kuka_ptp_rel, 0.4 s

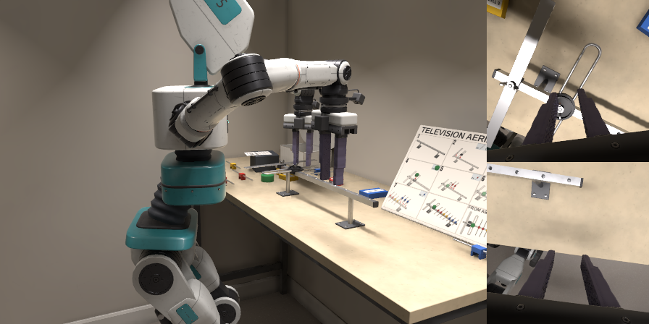R joints 137 59 -123 111 -66 90 25, 400 -299 181, 0 0 -100, 35 -94 0, 46. L joints 112 38 -103 110 107 -85 126, 411 143 127, -1 0 -100, 84 -54 -1, 34. Torso joints 309. Base. Camera 119 -1351 452, 6 98 -21, 100 -6 -1

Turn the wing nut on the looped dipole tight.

R: PTP_REL {A1 0.01, A2 0.11, A3 -0.03, A4 0.13, A5 -0.07, A6 -0.04, A7 0.03}
L: PTP_REL {A1 0.49, A2 -5.61, A3 -0.62, A4 -2.35, A5 0.92, A6 1.72, A7 6.66}
L: GRIP(33.9)
